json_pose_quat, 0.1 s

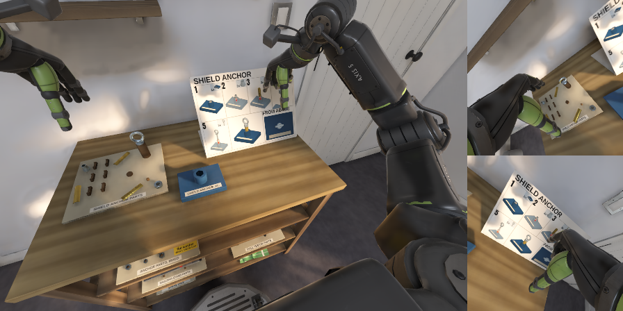R 513 -300 260, 0 0 -100, 100 0 0, 72, tips 15 -12 123, 15 105 124, 6 43 75, -10 40 67, -21 38 63. L 506 178 314, 0 0 -100, -100 0 0, 96, tips 15 12 123, 21 -106 124, 4 -106 125, -13 -107 122, -28 -104 102. Base. Camera 99 -28 496, 66 -23 -71, -33 -94 0
{"right": {"position": [0.513, -0.300, 0.260], "rotation": [0.001, -0.707, -0.707, 0.001], "gripper": 0.072, "thumb": [0.015, -0.012, 0.123], "index": [0.015, 0.105, 0.124], "middle": [0.006, 0.043, 0.075], "ring": [-0.010, 0.040, 0.067], "little": [-0.021, 0.038, 0.063]}, "left": {"position": [0.506, 0.178, 0.314], "rotation": [0.001, 0.707, -0.707, -0.001], "gripper": 0.096, "thumb": [0.015, 0.012, 0.123], "index": [0.021, -0.106, 0.124], "middle": [0.004, -0.106, 0.125], "ring": [-0.013, -0.107, 0.122], "little": [-0.028, -0.104, 0.102]}, "base": [0.000, 0.000, 0.000]}

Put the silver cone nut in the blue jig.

{"right": {"index": [0.015, 0.106, 0.124], "little": [-0.021, 0.038, 0.062]}, "left": {"gripper": 0.093, "index": [0.018, -0.106, 0.124], "middle": [0.004, -0.075, 0.117], "ring": [-0.013, -0.080, 0.119], "little": [-0.027, -0.091, 0.106]}}
